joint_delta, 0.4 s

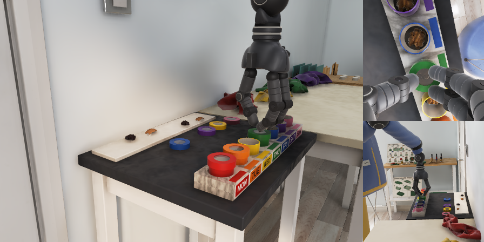R joints 117 17 -115 123 -63 13 10, 581 20 85, 0 0 -100, -100 -5 0, 12, tips 0 -18 176, 15 16 178, -15 18 177. Torso joints 567. Camera 122 525 274, 81 -51 -28, -53 -85 1

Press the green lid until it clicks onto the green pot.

R498497493499506495499500t500500501i500501501m500499501
